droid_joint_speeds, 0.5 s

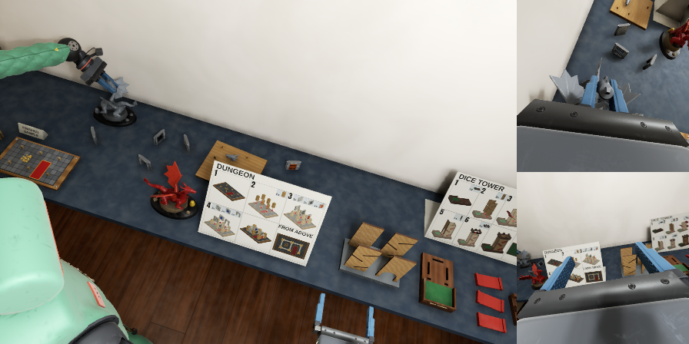R joints -16 46 42 136 -92 47 -17, 562 -479 1221, 87 49 -7, 49 -87 4, 110. L joints 72 87 -87 83 -40 61 -80, 693 721 979, 37 -64 -67, -84 -53 5, 21. Torso joints 720. Base. Camera 100 -441 2187, 49 32 -81, 68 -72 13

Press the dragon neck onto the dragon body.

[0.00, 0.00, 0.00, 0.00, 0.00, 0.00, 0.00, 0.00, -0.17, -0.01, -0.05, -0.15, 0.18, -0.04, -0.28, 1.00, 0.000, 0.000, 0.000, 0.000]
